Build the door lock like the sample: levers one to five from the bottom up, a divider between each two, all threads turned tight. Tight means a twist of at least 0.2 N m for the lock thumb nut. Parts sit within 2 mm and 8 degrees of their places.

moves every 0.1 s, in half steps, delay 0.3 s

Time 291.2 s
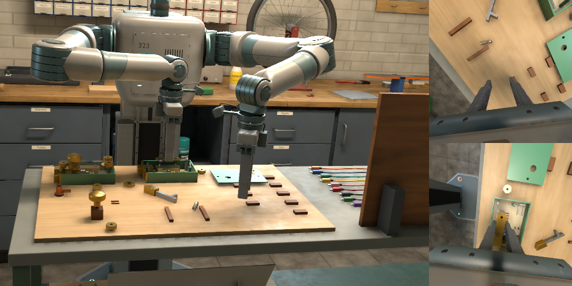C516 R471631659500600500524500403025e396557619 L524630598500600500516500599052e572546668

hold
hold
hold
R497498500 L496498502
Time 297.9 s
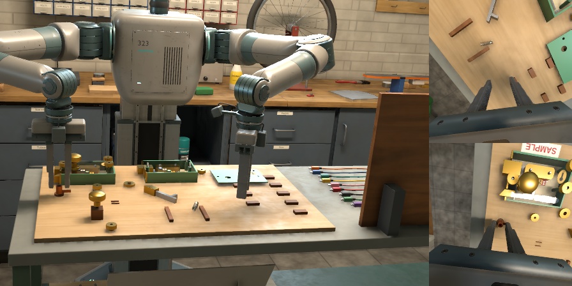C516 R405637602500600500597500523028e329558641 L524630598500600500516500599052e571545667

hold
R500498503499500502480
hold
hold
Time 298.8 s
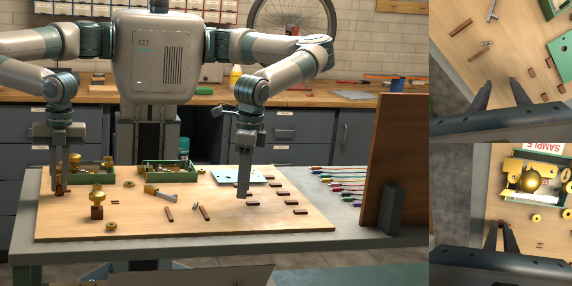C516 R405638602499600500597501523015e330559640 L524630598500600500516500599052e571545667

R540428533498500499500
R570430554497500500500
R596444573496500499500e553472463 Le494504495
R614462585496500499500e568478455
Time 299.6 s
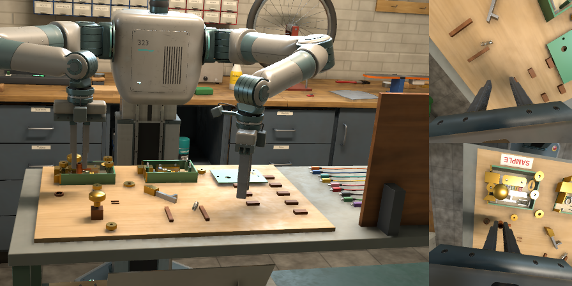C516 R423623616500600496597501523015e339552634 L524630598500600500516500599052e571546667

R622498594495500496500
R619498592495500496500
R611500585
R599504578497500497500e625498473
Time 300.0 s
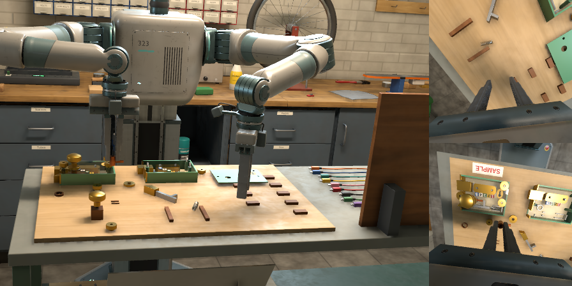C516 R440622628501600493597501524015e358551625 L524630598500600500516500599052e571545667

R582512564497500497500e606504481
R561520549
R540524533
R520526519
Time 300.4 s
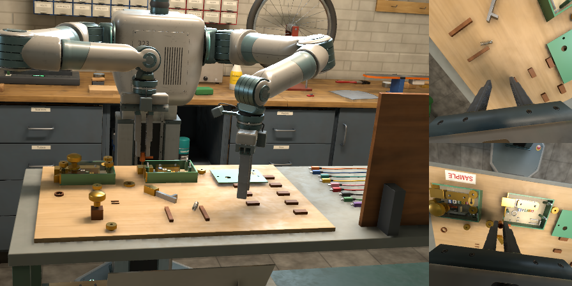C516 R458623642502600491597500523015e379551620 L524630598500600500516500599052e571546667

R508520509
hold
hold
hold
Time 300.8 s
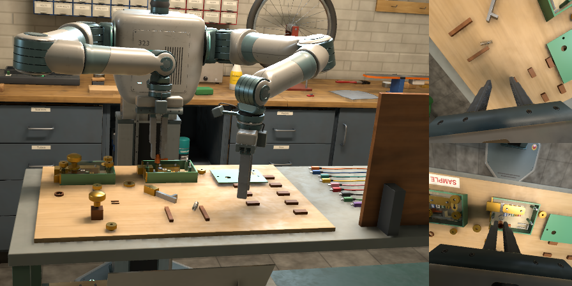C516 R464627647503599490597500524015e386554619 L524630598500600500516500599052e571545667

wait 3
R497498500499500502500
hold
R497498500
hold
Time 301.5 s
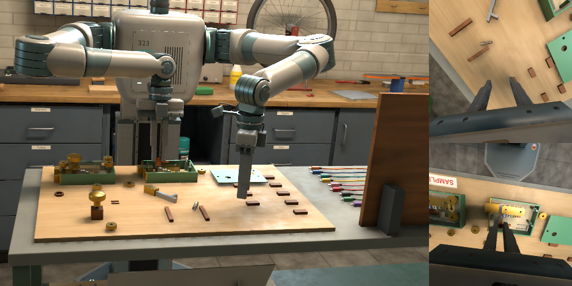C516 R464628647503599490597500524015e386554619 L524630598500600500516500599052e571545667

hold
R499500502
R499504502
R499508502503500500500
R499512502
R499512502
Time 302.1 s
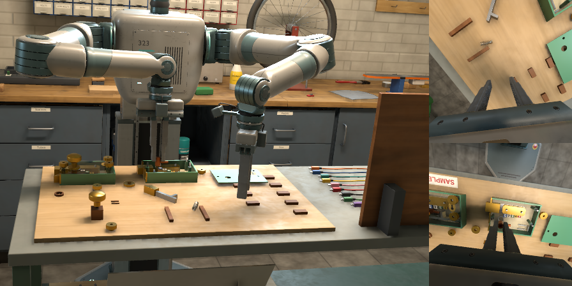C516 R464628647502599490597500524015e386554619 L524630598500600500516500599052e571545667

R499512502
R499512502
R499512502
R499514504
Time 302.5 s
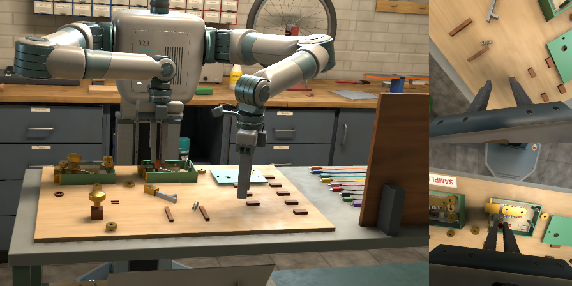C516 R464630646502600491597500524015e385556619 L524630598500600500516500599052e571545667

R499514504
R500512503
R499512502
R499512502
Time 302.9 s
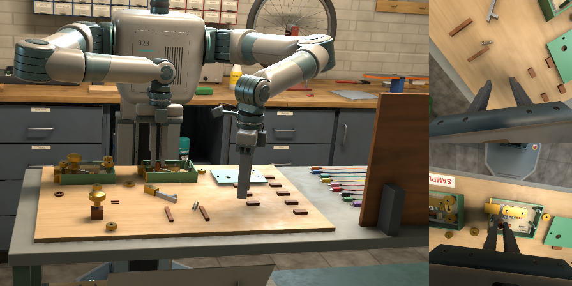C516 R464632646502600491597500524015e385558619 L524630598500600500516500599052e571545667

R499512502
R500508503
R499506504
R499504504502500501500
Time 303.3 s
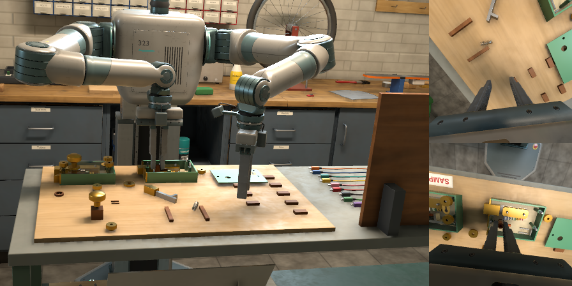C516 R464635646502600491597500524015e385559620 L524630598500600500516500599052e571545667

R497506503507500501500
R499506502513500503500
R498508499517500504500
R500508500515500504500
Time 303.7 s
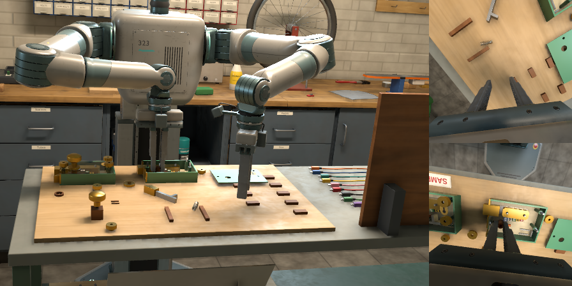C516 R464636647502600491597500524015e385560620 L524630598500600500516500599052e571545667

hold
R499508502
hold
hold
